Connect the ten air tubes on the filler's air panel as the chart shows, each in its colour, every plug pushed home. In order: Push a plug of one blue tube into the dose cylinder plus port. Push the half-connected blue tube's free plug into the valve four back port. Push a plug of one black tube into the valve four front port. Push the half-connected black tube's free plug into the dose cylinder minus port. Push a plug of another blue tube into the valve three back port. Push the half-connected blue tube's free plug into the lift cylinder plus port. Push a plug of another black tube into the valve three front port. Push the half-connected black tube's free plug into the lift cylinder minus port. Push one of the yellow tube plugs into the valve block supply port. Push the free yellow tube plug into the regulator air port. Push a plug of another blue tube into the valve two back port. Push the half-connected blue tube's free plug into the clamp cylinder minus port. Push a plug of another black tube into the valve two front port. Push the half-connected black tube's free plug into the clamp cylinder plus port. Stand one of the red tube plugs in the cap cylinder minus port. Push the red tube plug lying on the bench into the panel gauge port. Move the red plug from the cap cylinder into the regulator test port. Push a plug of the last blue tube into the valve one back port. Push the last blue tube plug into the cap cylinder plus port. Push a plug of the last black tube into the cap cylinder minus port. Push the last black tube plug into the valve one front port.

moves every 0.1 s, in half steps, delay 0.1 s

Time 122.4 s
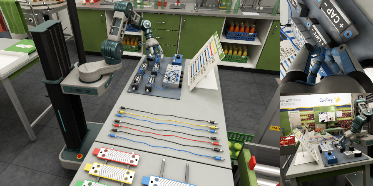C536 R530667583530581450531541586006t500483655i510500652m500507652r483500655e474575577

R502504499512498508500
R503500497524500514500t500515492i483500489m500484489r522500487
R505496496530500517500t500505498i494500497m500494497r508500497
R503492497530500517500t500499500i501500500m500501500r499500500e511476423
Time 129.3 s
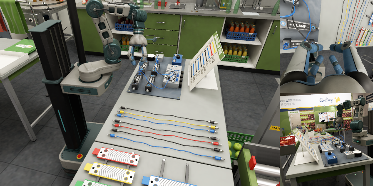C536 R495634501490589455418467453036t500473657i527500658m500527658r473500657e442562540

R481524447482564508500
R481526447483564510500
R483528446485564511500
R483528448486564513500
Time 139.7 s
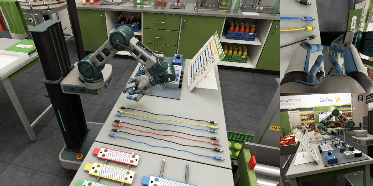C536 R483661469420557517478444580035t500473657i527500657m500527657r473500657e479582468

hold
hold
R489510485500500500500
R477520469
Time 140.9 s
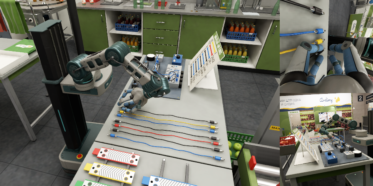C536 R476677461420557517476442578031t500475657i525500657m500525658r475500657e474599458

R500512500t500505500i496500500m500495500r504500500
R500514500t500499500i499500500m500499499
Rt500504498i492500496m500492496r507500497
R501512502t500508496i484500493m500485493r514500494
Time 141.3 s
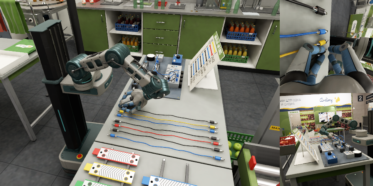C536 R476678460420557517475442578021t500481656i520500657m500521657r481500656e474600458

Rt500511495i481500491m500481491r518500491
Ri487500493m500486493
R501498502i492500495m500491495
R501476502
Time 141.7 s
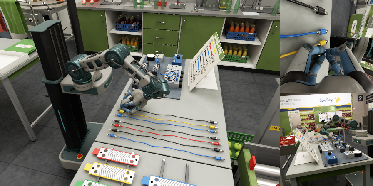C536 R476678461420557517475442578010t500481656i509500652m500510653r482500656e474600458

R498466501
R498476501t500507498i498500499m500497499r512500495
Rt500504499i502500501m500502501r507500497
R502500499
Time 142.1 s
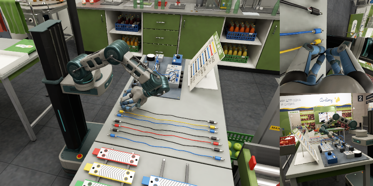C536 R475674461420557517475442578011t500481657i510500653m500511653r481500656e473596459

Rr508500497
Rm500499500
R501486502501502497500
R502462505499504494500
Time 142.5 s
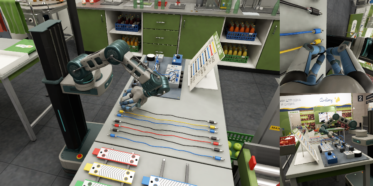C536 R476673461420557517475442578013t500480657i512500654m500513654r481500657e473595459

R511436515495508485500t500506498i498500500m500498499r510500496
R523414531491512471500
R537408549488514459500t500507497i496500499m500496498r512500495
R554416566485516452500t500509496i494500497m500494497r514500493
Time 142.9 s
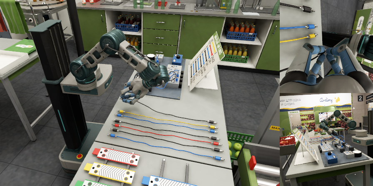C536 R480659466432571520472450582013t500480657i511500654m500512654r481500657e464575467

R568432573482518451500t500511495i492500496m500492496r516500492
R578444577480518450500t500512495i491500495m500490495r518500491
R583454577478520451500t500513493i489500493m500489493r520500489
R587460577478518451500t500514493i488500493m500488493r521500489
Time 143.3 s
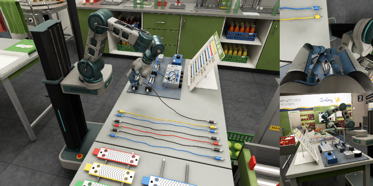C536 R495645481465593514468474591010t500482657i509500653m500511654r482500657e451563481

R592466577477518453500
R593470576475518454500
R597474575476518456500
R599478574476518460500
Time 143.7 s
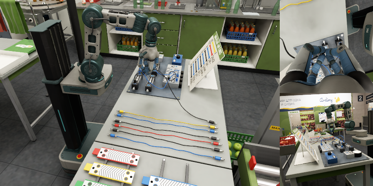C536 R515639497499600500476500597009t500482657i509500653m500510653r482500657e446562488

R599484574475520463500
R600486576474522466500
R599490578473522470500
R600496580475524474500
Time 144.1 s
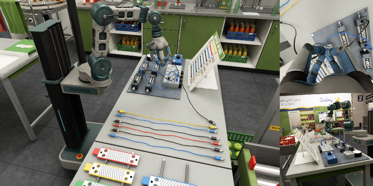C536 R537635512522596482494520598009t500482657i509500653m500510653r482500657e460563503

R590510584475528478500
R576526591477532482500
R550544583479532483500
R520562563481528487500
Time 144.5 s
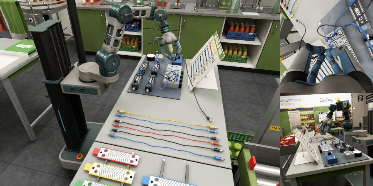C536 R554638530530588462518534592009t500482657i509500653m500510653r482500657e480570529

R499566538484520489500
R494558520
R494540507497502497500
R497518499
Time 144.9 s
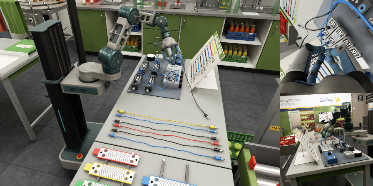C536 R555650537530582451531541586009t500482657i509500653m500510653r482500657e484575538

Rt500511495i492500495m500491495r518500491
Rt500507497i498500499m500497499r511500495
R498500501t500505498i500500501m500499500r509500496
Ri499500500
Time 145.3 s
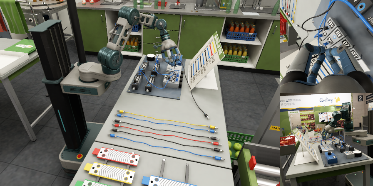C536 R555651537530582450531541586011t500481657i510500654m500511654r482500657e484575538

R500500500t500506497
Rr510500495
hold
hold
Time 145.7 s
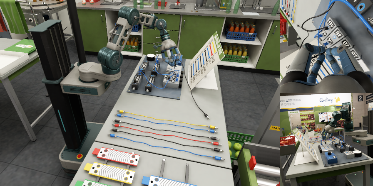C536 R555651537530582450531541586012t500481657i511500654m500512654r482500657e484575538

hold
R480510489
R462522478
R461536476501500502500t500507497i497500498m500496498r511500495
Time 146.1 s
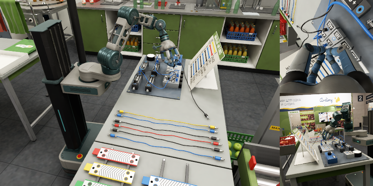C536 R551654535530581450531541586012t500481657i511500654m500512654r482500657e481574535

R474548485t500509497i494500497m500494497r514500494
R489546494t500511495i492500495m500492495r516500492
R497534497t500512494i490500494m500490494r518500490
R499522498t500513493i488500493m500488493r521500489
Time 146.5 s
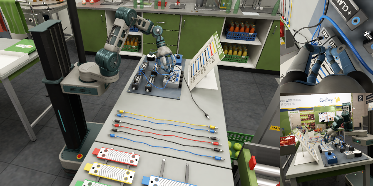C536 R547663533529582450531541586010t500482657i509500653m500511654r482500657e481575534

R500514500t500509497i496500498m500495498r514500494
R500508500t500507497i498500499m500497499r511500495
R500506500
R500504500
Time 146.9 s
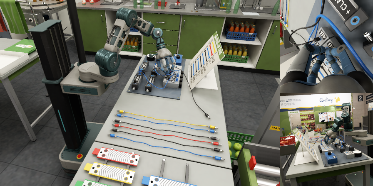C536 R547665533529582451531541586011t500482657i510500654m500511654r482500658e481576534

R500506500i496500498r512500494
R499508498t500509496i494500497m500494497r514500493
R499506498t500503499i497500499m500497498r506500497
Rt500502499m500496498r504500498
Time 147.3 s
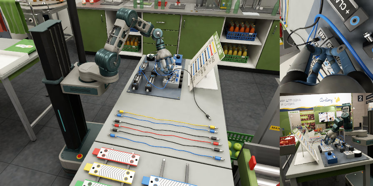C536 R547666533529582451531541586005t500487655i510500654m500512655r489500654e481577534

Rt500495502i506500503m500505502r494500503
Rt500498501i501500501m500500501r499500501
Rt500502499i496500498m500495498r504500498
Rt500508496i488500494m500488494r512500494
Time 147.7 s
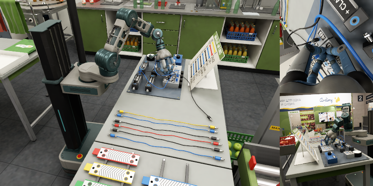C536 R547666533529582451531541586009t500485656i512500655m500513656r488500655e481577534

Rt500508496i488500493m500487493r513500493
Ri490500494m500489494r510500495
Rt500496503i507500503m500505503r493500504
R500498500r493500503
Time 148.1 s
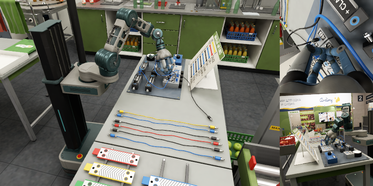C536 R547666533529582451531541586005t500487655i510500655m500512655r490500655e481577534

R499490507503500501500r494500503
R498478516505500502500t500494501i508500501m500507501r492500501
R502468523506500504500t500491500i509500500m500509500r491500500
R504464524506500504500t500496500i505500500m500505500r495500500
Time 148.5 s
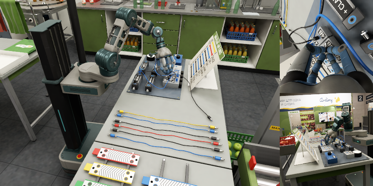C536 R547662536528584453530539587020t500480657i519500657m500519658r481500657e481575534

R511462526506500504500t500493500i508500500m500508500r492500500
R514462522505500502500
R515468519503500503500
R511474515
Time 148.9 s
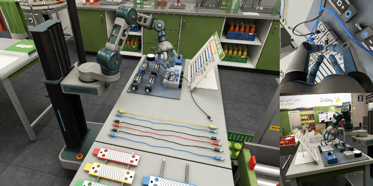C536 R549654541526586457529536589034t500474657i527500657m500526658r474500657e482574535

R506484508
R502494504502500499500
hold
R502502499500500500500
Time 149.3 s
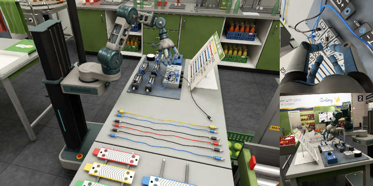C536 R550652542526587458529535589035t500473657i527500657m500527658r473500657e482573536

hold
R499500498t500495500i505500500m500505500r495500500
R496496486508506503500t500493500i506500500m500506500r494500500
R495494474519514507500
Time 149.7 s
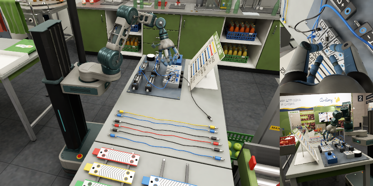C536 R550652541524588459530534589042t500469657i531500657m500530658r470500657e482573535

R496496467526518510500t500497500m500503500
R494498468529518511500
R494502472531518510500
R496506476532520512500
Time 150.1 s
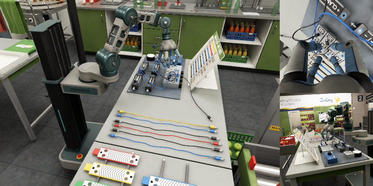C536 R549652535513596474540519590048t500466658i533500657m500533658r467500657e481572522

R498508477532520512500
R500512480532518512500
R496522482528516509500
R496534482523514507500e508520450
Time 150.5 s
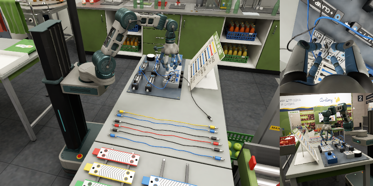C536 R548656531502600493551505586048t500466658i533500657m500533658r467500657e482573510

R497546488515508504500
R498552495
R500548500503500501500
R500538500r499500501
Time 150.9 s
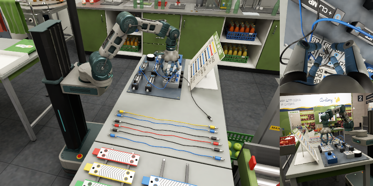C536 R547665530500600499555501584048t500466658i533500657m500533658r468500657e483576506

R502522499r498500501
R500510500r497500501
hold
Rt500505500i496500500m500495500r502500501
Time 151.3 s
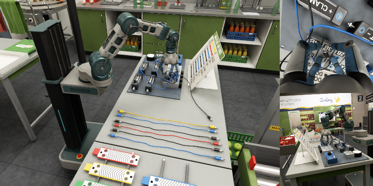C536 R547668530500600499555500584048t500466658i533500657m500533658r468500657e484577506

Rt500512500i489500500m500488500r510500501
Rt500512500m500488500r511500501
Rt500511500i489500500m500488500r511500500
Ri495500500m500497500r506500500
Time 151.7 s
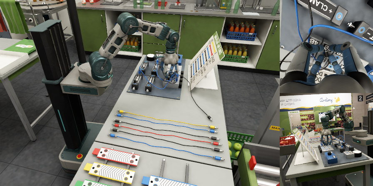C536 R547668530500600500555500584025t500478658i523500657m500523658r478500658e484577506

Rt500500499i496500501m500501500r504500500
Rt500504498i497500499m500494497r504500498
Rt500508496i491500496m500487495r510500495
Rt500512495i487500493m500482492r515500492
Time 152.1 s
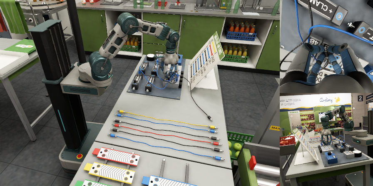C536 R547668530500600500555500584023t500480657i518500657m500522658r482500657e484577506

Rt500512495i487500493m500481492r515500493
Ri489500494
hold
hold
R505502515
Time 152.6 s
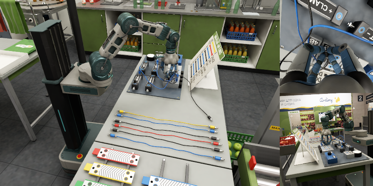C536 R547668530500600500555500584022t500481657i516500655m500521658r483500657e484577506

R509502529500502500500
R513502538500510500500
R512502536500522500500
R512502532498536501500
